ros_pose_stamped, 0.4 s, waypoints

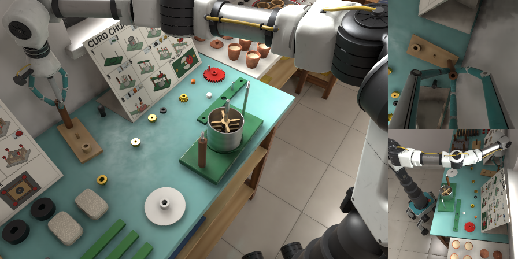R 672 -589 925, 11 -12 -99, 41 -90 15, 17, tips 0 -16 198, 12 6 199, -14 8 199. Base. Camera 401 134 1556, -14 -63 -76, -98 22 0
pose: {position: {x: 0.6723, y: -0.5889, z: 0.9250}, orientation: {x: 0.973, y: 0.214, z: 0.039, w: 0.071}}
gripper: {position: 0.0174}
thumb: {thumb_x: 0.0000, thumb_y: -0.0158, thumb_z: 0.1980}
index: {index_x: 0.0118, index_y: 0.0061, index_z: 0.1987}
middle: {middle_x: -0.0138, middle_y: 0.0085, middle_z: 0.1991}
base: {forward: 0.0000, left: 0.0000, turn_left: 0.000}

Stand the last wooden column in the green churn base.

pose: {position: {x: 0.6707, y: -0.5879, z: 0.9574}, orientation: {x: 0.974, y: 0.215, z: 0.032, w: 0.068}}
gripper: {position: 0.0026}
thumb: {thumb_x: 0.0000, thumb_y: -0.0049, thumb_z: 0.1945}
index: {index_x: -0.0043, index_y: -0.0023, index_z: 0.1923}
middle: {middle_x: 0.0033, middle_y: -0.0016, middle_z: 0.1925}
base: {forward: 0.0001, left: -0.0001, turn_left: 0.001}
